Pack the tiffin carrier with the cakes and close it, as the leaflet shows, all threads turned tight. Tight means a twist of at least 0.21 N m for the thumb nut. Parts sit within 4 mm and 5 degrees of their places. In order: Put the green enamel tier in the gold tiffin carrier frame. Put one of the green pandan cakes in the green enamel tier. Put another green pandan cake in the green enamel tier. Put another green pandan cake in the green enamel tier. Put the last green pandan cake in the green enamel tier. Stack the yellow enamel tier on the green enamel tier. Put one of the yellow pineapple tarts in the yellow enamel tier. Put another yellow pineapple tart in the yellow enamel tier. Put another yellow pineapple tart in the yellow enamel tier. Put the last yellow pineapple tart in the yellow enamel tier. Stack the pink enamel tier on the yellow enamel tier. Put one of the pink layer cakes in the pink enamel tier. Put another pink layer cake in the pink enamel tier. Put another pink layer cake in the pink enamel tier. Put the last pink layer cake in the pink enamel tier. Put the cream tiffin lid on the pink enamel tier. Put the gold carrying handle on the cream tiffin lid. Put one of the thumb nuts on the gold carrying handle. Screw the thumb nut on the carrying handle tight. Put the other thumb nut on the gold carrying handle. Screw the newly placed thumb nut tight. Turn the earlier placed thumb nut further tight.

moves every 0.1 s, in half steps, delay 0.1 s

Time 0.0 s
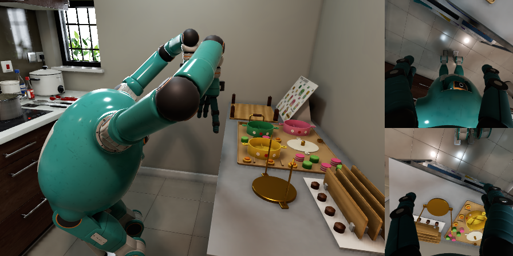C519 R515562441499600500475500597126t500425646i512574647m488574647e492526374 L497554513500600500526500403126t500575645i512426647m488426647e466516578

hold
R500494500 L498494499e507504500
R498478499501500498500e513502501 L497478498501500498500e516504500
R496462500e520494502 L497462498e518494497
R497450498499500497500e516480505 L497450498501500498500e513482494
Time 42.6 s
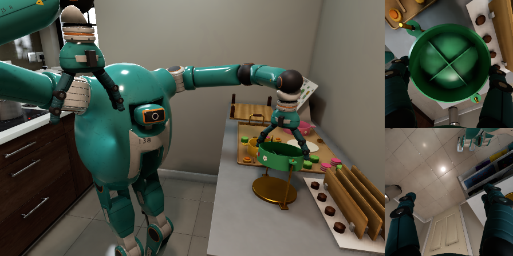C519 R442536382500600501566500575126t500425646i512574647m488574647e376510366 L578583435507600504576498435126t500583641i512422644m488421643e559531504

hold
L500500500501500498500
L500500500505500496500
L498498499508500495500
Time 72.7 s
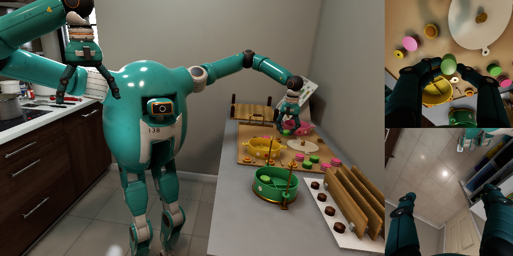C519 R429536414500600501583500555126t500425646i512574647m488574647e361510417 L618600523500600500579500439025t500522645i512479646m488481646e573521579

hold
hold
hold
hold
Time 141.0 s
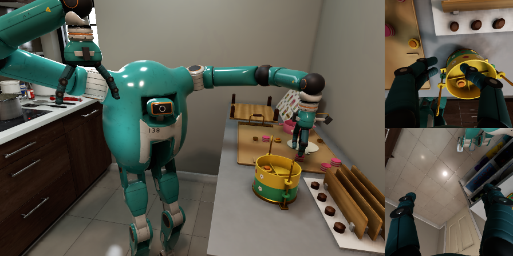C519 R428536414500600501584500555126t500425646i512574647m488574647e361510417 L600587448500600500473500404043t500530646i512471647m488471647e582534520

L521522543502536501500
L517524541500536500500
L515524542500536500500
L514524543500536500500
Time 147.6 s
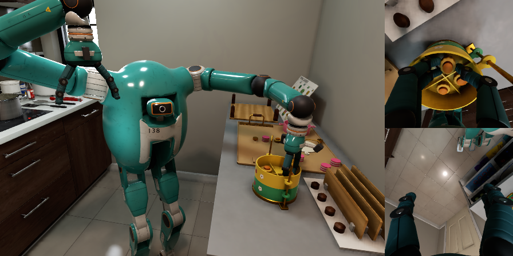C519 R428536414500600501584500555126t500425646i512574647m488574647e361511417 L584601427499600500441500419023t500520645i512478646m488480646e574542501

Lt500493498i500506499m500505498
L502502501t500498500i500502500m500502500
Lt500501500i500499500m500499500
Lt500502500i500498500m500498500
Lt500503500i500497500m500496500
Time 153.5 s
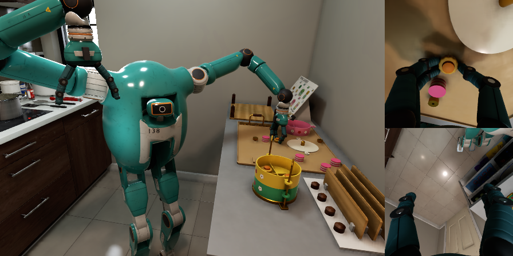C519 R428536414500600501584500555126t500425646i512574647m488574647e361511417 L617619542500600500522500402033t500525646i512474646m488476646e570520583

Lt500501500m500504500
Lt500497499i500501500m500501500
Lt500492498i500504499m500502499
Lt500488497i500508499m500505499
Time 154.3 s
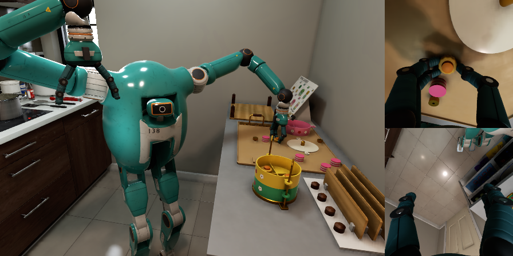C519 R428536414500600501584500555126t500425646i512574647m488574647e361511417 L616618542500600500522500402028t500522645i512475646m488478646e570520583

L493414477500492500500
L488414458500488500500
L483424436499484502500t500493498i500506499m500505499
L478440421499484502500
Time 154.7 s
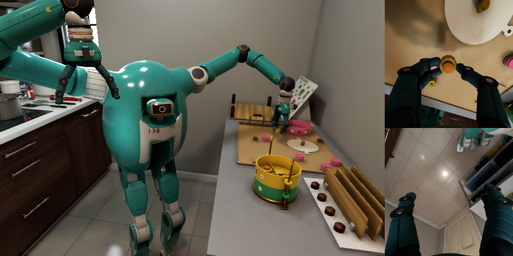C519 R428536414500600501584500555126t500425646i512574647m488574647e361511417 L615601536501600500528500404027t500522645i512477646m488479646e567515586

L474452412500482500500
L473460409502482501500
L472464408502484501500
L473462406500482500500
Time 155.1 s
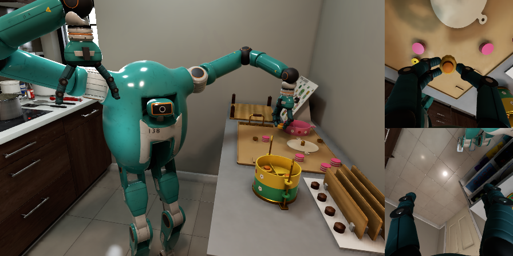C519 R428536414500600501584500555126t500425646i512574647m488574647e361511417 L609590518500600500540500408026t500521645i512477646m488480646e571518581

L473462406500482500500e534518441
L473462406500482500500e531514433
L473462406500482500500
L472468408500482500500
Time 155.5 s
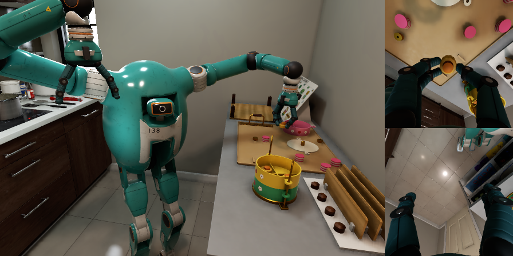C519 R428536414500600501584500555126t500425646i512574647m488574647e361510417 L603581497500600500552500415025t500521645i512477646m488480646e579523568

L473464406498482499500
L471468405500482500500
L472472404500484500500
L472476404500484500500
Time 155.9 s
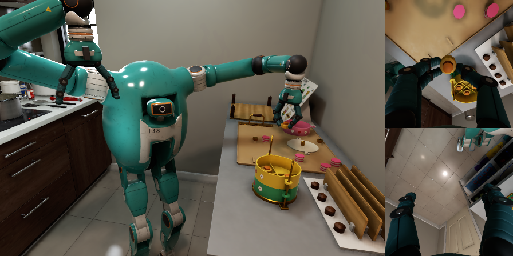C519 R428536414500600501584500555126t500425646i512574647m488574647e361511417 L596574477500600500564500423025t500521645i512477646m488480646e584526549

L470482402500482500500
L470492402498482499500
L471508405499482497500
L474532416500484500500
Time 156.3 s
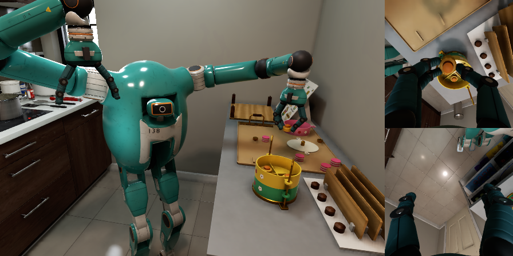C519 R428536414500600501584500555126t500425646i512574647m488574647e361511417 L590570455500600500574500432025t500521645i512477646m488480646e583528528

L481562435500484500500
L489574461498488499500
L494566482498494499500
L498542496t500493498i500506498m500506498
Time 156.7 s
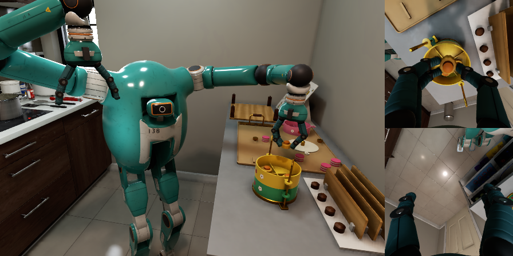C519 R428537414500600501584500555126t500425646i512574647m488574647e361511417 L585582441500600500581500441025t500521645i512477646m488480646e580533514

L500518500
hold
hold
L502518501
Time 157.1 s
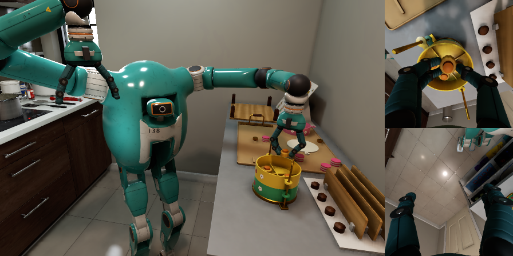C519 R428536414500600501584500555126t500425646i512574647m488574647e361511417 L585587440500600500581500442025t500521645i512478646m488481646e580536514

L501538503
L501548503
L499546502
L499538502
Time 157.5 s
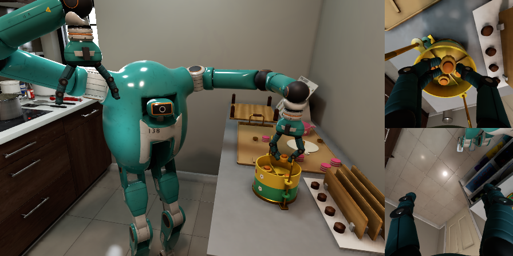C519 R428537414500600501584500555126t500425646i512574647m488574647e361511417 L585594440500600500581500442024t500521645i512478646m488481646e581539514

L500528500
L500518500500502500500
L500512500
L500506500
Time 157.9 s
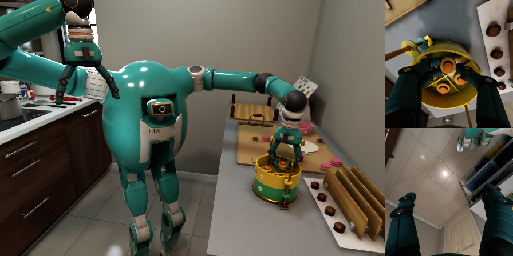C519 R428536414500600501584500555126t500425646i512574647m488574647e361511417 L585600441500600500581500441024t500521645i512478646m488481646e581542515

hold
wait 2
Lt500497499i500503499m500502499
Lt500500501i500501500m500501500
Lt500502500i500498500m500498500
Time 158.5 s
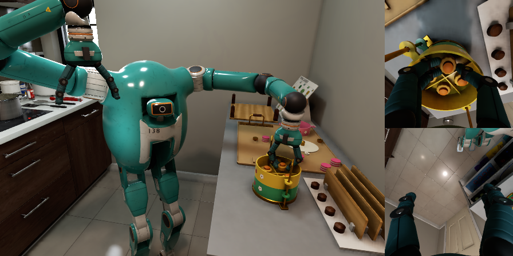C519 R428536414500600501584500555126t500425646i512574647m488574647e361511417 L585601441500600500581500441025t500521645i512478646m488481646e581542515

Lt500503500i500497500m500497500
Lt500503499i500496500m500496500
hold
Lt500502500m500497500
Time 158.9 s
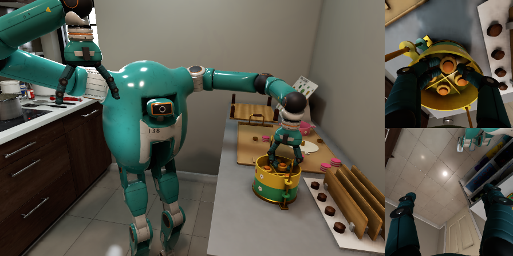C519 R428536414500600501584500555126t500425646i512574647m488574647e361511417 L585601441500600500581500441031t500524645i512475646m488478646e581542515

Lt500502500i500500501m500497500
hold
hold
Lt500501500
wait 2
L500472500i500499499
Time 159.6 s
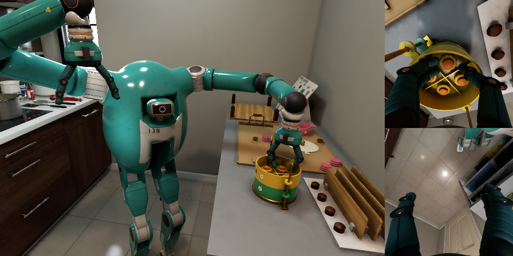C519 R428536414500600501584500555126t500425646i512574647m488574647e361511417 L585601441500600500581500441036t500527645i512474647m488474646e581542515

L500444500
L500430500e496460500
L500434500
L503456499
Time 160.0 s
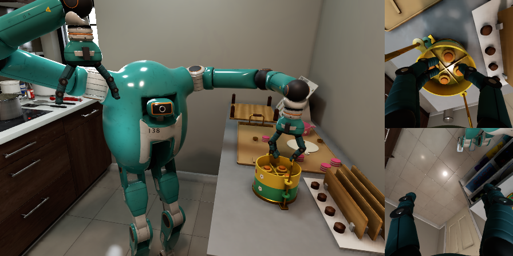C519 R428536414500600501584500555126t500425646i512574647m488574647e361511417 L585589441500600500581500441037t500527645i512473646m488474646e580537515

L500490500
hold
hold
L503472502t500505500i500495500m500495500
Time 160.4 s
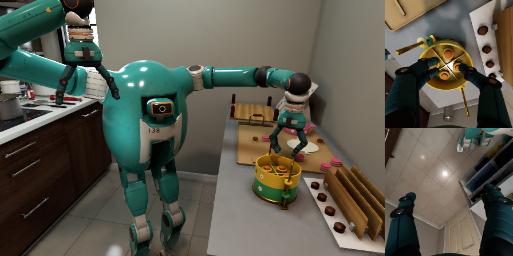C519 R429537414500600501584500555126t500425646i512574647m488574647e361510417 L585586440500600500581500441037t500527645i512473646m488474646e580534514

L509444508t500514500i500487500m500486500
L527430521500504500500t500521500i500479500m500478500
L547434538500508500500t500526500i500475500m500474500
L566454554500508500500t500528500i500473500m500472500
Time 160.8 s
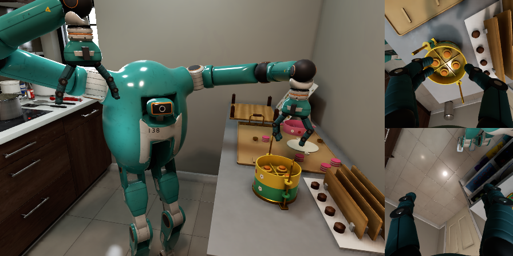C519 R428536414500600501584500555126t500425646i512574647m488574647e361510417 L589574444500600500579500439067t500543646i512459647m488459647e580530516

L575482566500508500500t500528500i500473500m500473500
L574502575500508500500t500527496i500475496m500475496
L568510581500508500500t500526489i500472489m500473489
L560518586500508500500t500519488i500479488m500479488
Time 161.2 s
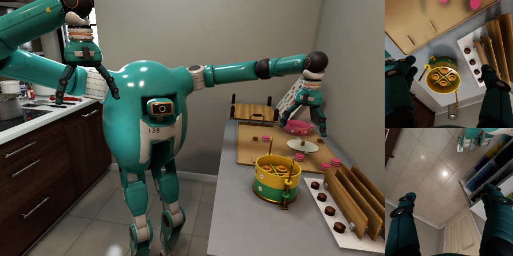C519 R429537414500600501584500555126t500425646i512574647m488574647e361510417 L605571459500600499576500434126t500577644i512426645m488426645e582528526

L554522589500508500500t500513491
L548526590500508500500
L545528592500508500500t500502498
L544530594500508500500
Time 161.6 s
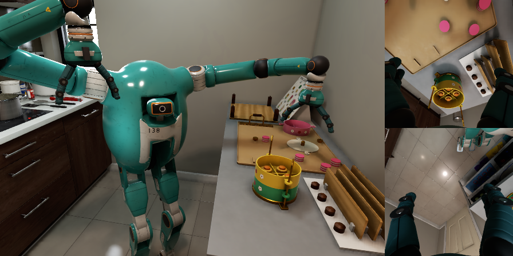C519 R428536414500600501584499555126t500425646i512574647m488574647e361510417 L617576478500600499571500430126t500594634i512409635m488409635e584529542

L539530594500508500500
L536530594500508500500
L538532596501508498500
L538532596500508500500
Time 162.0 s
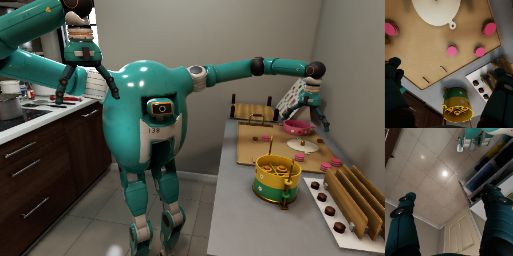C519 R428536414500600501584499555126t500425646i512574647m488574647e361510417 L626582499500600499567499425126t500593633i512409635m488409635e582528558

L536532594500508500500
L536532594500506500500
L538532596502506501500
L538530596500508500500
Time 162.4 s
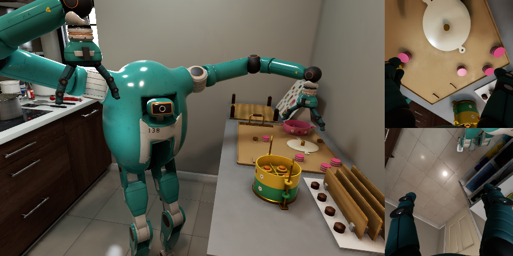C519 R428536414500600501584499555126t500425646i512574647m488574647e361510417 L634589520500600499562500422126t500593633i512409635m488409635e579527569

L536530594501508498500
L536532594501508498500
L538532596500508500500
L538530596500508500500
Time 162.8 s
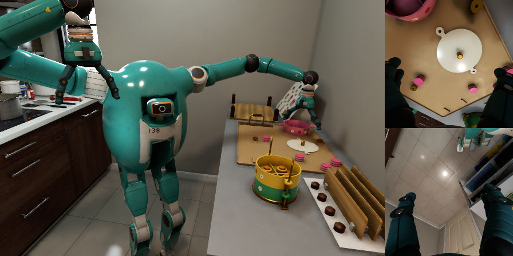C519 R428536414500600501584499555126t500425646i512574647m488574647e361510417 L642596541500600500557500418126t500593633i512409635m488409635e577526574

L536530592501508498500
L527526575501506498500
L521518555501506498500
L511510528
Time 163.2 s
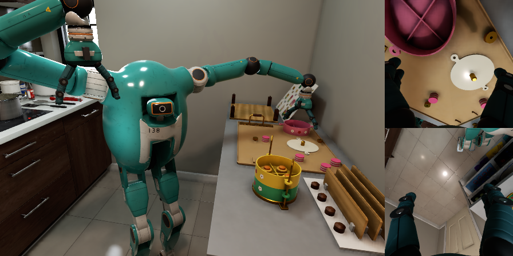C519 R428536414500600501584500555126t500425646i512574647m488574647e361510417 L649602559500600500553499415126t500593633i512409635m488409635e577530575

hold
hold
hold
hold
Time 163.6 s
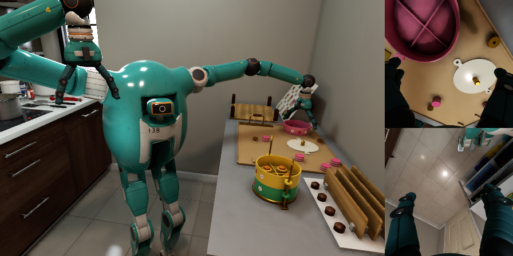C519 R428536414500600501584500555126t500425646i512574647m488574647e361510417 L650603561501600500552500414126t500593633i512409635m488409635e578531575

B498505501
B493513502
B489521503
B486526504
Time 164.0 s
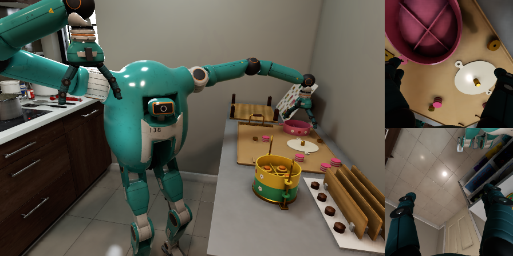C519 R430537417500600501583499555126t500425646i512574647m488574647e363510419 L652602565501600500552500415126t500593633i512409635m488409635e579531577

B486527505
B487525505
B489521504
B493513502
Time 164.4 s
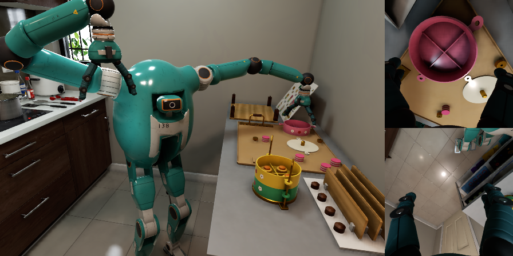C519 R439536429500600501583500556126t500425646i512574647m488574647e370510429 L658603580501600500553499415126t500593633i512409635m488409635e584531590

hold
hold
hold
hold
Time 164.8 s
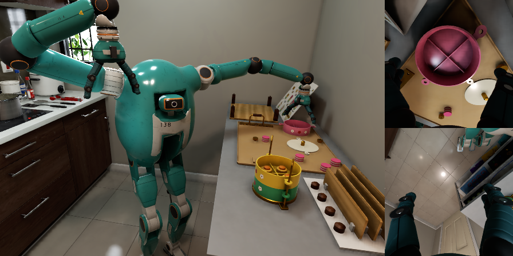C519 R440537431500600501582500557126t500425646i512574647m488574647e372510432 L658603582501600500553500415126t500593633i512409635m488409635e586531594

hold
hold
hold
hold
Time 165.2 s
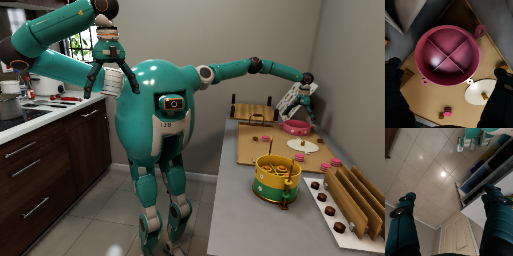C519 R440536431500600501582500557126t500425646i512574647m488574647e372510432 L659603582501600500553499415126t500593633i512409635m488409635e586531594

hold
hold
L498520503
L498538503
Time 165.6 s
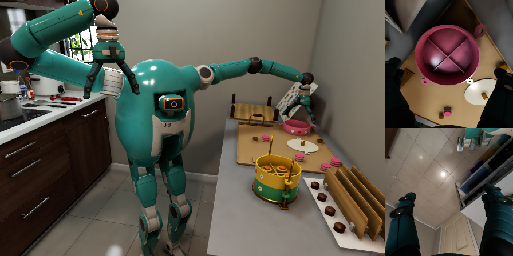C519 R440536431500600501582500557126t500425646i512574647m488574647e372510432 L659603582501600500553499416126t500593633i512409635m488409635e586531594

L497544501499500502500
L499538502
L501522503
hold
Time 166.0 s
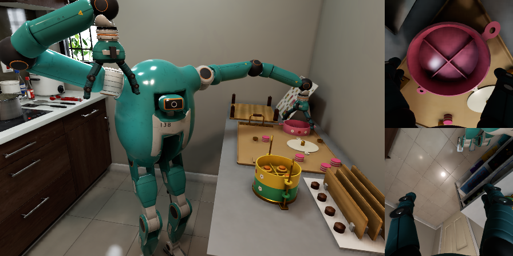C519 R440536431500600501582500557126t500425646i512574647m488574647e372510432 L658612583500600500554500416126t500593633i512409635m488409635e587535593

L498500499
hold
hold
Lt500498502i500503503m500504503
Lt500490508i500511509m500512509
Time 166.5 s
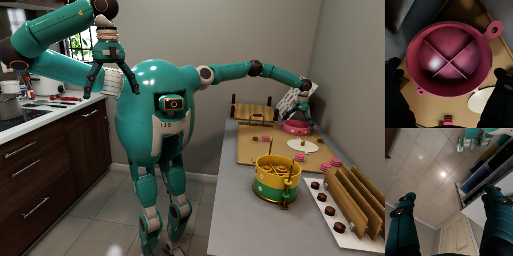C519 R440536431500600501582500557126t500425646i512574647m488574647e372510432 L658612583500600500553500415126t500593633i512409635m488409635e587535593

Lt500490508i500511508m500511508
Lt500488508i500513508m500511507
Lt500487507i500514506m500512506
Lt500495502i500504502m500503501
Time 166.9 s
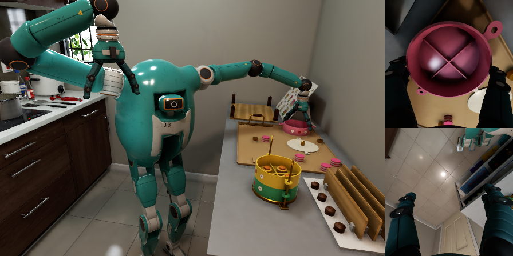C519 R440536431500600501582500557126t500425646i512574647m488574647e372510432 L658612583500600500554500416126t500584641i512419643m488419642e587535593

Lt500485506i500511504m500510504
Lt500474509i500519507m500519507
L500498500t500470509i500523507m500522507
L501476498i500524508m500523508
L501450494500504500500t500471509
L497426477500510500500
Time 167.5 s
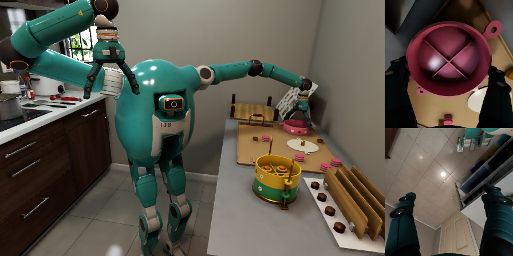C519 R440537431500600501582500557126t500425646i512574647m488574647e372510432 L658610583500600500553500415126t500582641i512420643m488420643e587534594

L493414458500516500500
L492410444500518500500
L492414439500518500500
L492416439500518500500
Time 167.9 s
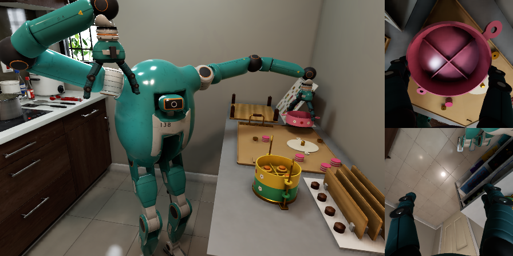C519 R440536431500600501582500557126t500425646i512574647m488574647e372510432 L657593575500600500544500410126t500582641i512420643m488420643e585528594

L492416439500518500500
L491418438500518500500
L491422441500516500500
L493434454500512500500
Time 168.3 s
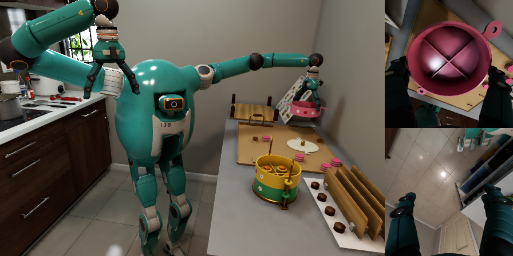C519 R440536431500600501582500557126t500425646i512574647m488574647e372510432 L655575562500600500531500405126t500582641i512420643m488420643e586525590

L495454466500510500500
L497476482
L500492496
hold
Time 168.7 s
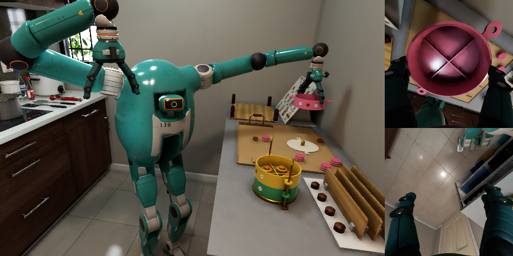C519 R440536431500600501582500557126t500425646i512574647m488574647e372510432 L653564554500600500525500403126t500582641i512420643m488420643e588524585

hold
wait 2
L498500499
hold
hold
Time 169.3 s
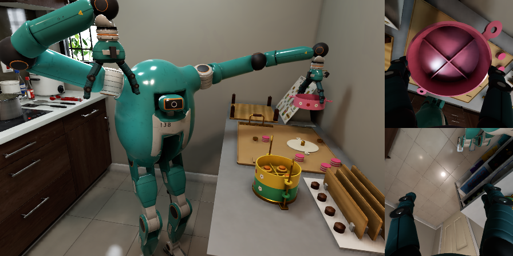C519 R440536431500600501582500557126t500425646i512574647m488574647e372510432 L654564554500600500525500403126t500582641i512420643m488420643e588525584

hold
B500500497
B501499487
B502499472
B503498457
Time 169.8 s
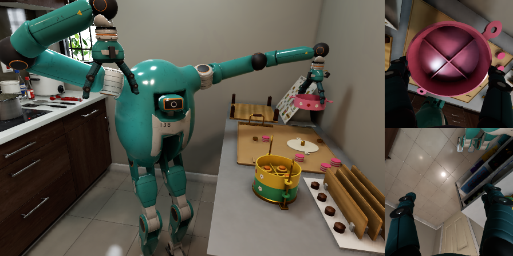C519 R438536431500600501583500555126t500425646i512574647m488574647e371510433 L654564551500600500523500403126t500582641i512420643m488420643e589525582

B504497446
B505497438
B505497432
B505497428
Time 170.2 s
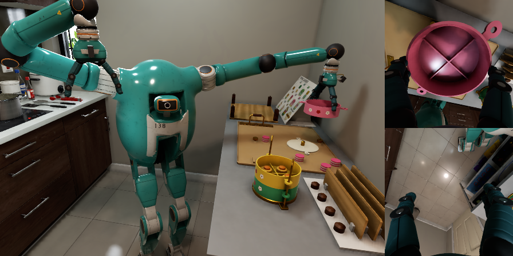C519 R423536433500600501591500542126t500425646i512574647m488574647e356510446 L654564518500600500508500400126t500582641i512420643m488420643e595525560

B505496428
B505496432
B505497439
B504498449
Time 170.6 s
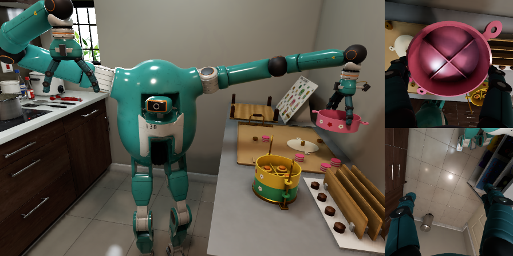C519 R402536441500600501598500521126t500425646i512574647m488574647e340510468 L646564474500600500486500401126t500582641i512420643m488420643e597525527

L502500501 B503498460
B502499473
B501500488
hold
